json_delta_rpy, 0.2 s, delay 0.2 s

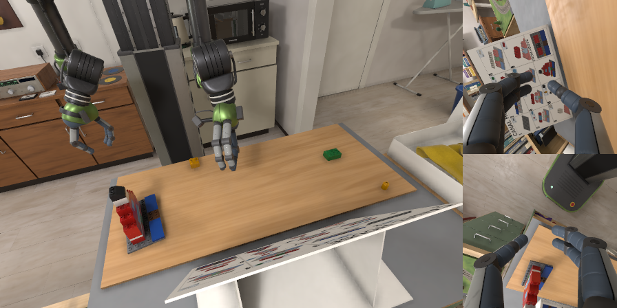R 318 -153 139, 0 0 -100, -65 76 0, 37, tips 0 -28 146, 12 27 146, -12 27 146. L 551 245 190, 77 -7 -63, -58 32 -75, 24, tips 0 21 145, 12 -20 146, -12 -20 147. Camera 941 231 547, -76 4 -64, 13 99 -9

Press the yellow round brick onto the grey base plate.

{"right": {"position": {"x": 0.3, "y": 0.3, "z": -0.1}}, "left": {"position": {"x": 1.4, "y": 33.5, "z": -5.1}, "rotation": {"roll": -10.4, "pitch": 2.2, "yaw": 12.2}, "grip": 0.18}}
